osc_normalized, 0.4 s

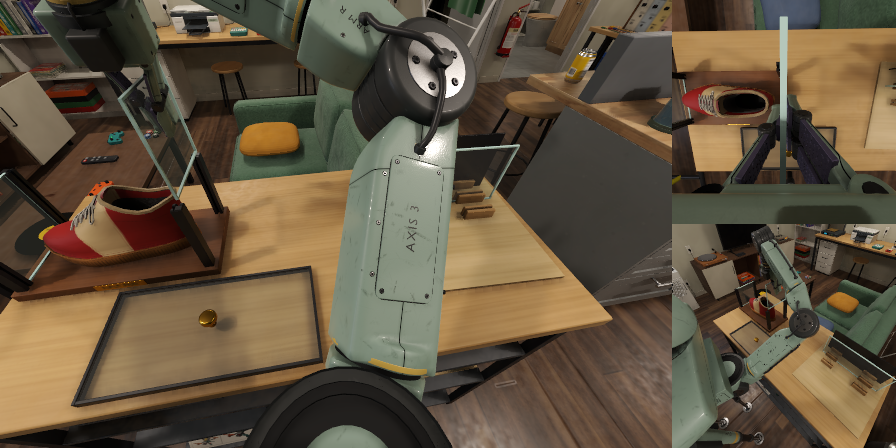R 594 305 285, 24 7 -97, 25 -97 -1, 3. Base. Head 6 47. Camera 235 8 467, 68 7 -73, 10 -100 0

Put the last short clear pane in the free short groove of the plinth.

[0.001, 0.038, -0.022, 0.000, 0.002, 0.016, 1.00, 0.000, 0.000, 0.000, 0.000, 0.000]
